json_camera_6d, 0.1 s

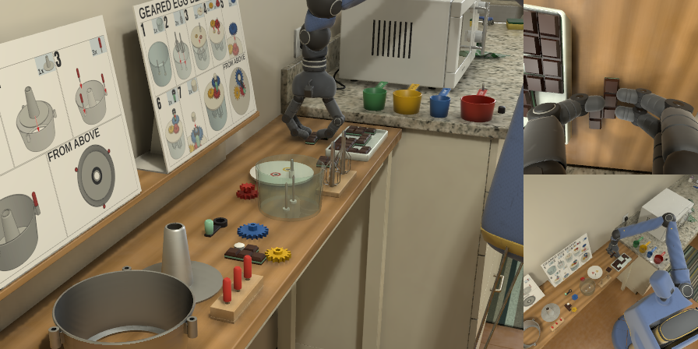R 132 -97 1975, 1 93 37, -95 -11 28, 16, tips 0 -20 159, 15 18 160, -15 18 160. Base. Camera 638, 0 -93 -36
{"arm": {"position": [0.132, -0.097, 1.975], "rotation": [-0.303, 0.353, -0.885, -0.953, -0.106, 0.284], "gripper": 0.016, "thumb": [0.000, -0.020, 0.159], "index": [0.015, 0.018, 0.160], "middle": [-0.015, 0.018, 0.160]}, "base": [0.000, 0.000, 0.000]}

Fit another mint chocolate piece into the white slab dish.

{"arm": {"position": [0.133, -0.101, 1.973], "rotation": [-0.303, 0.353, -0.885, -0.953, -0.106, 0.284], "gripper": 0.001, "thumb": [0.000, -0.015, 0.156], "index": [0.015, 0.015, 0.159], "middle": [-0.015, 0.015, 0.159]}, "base": [0.000, 0.000, 0.000]}
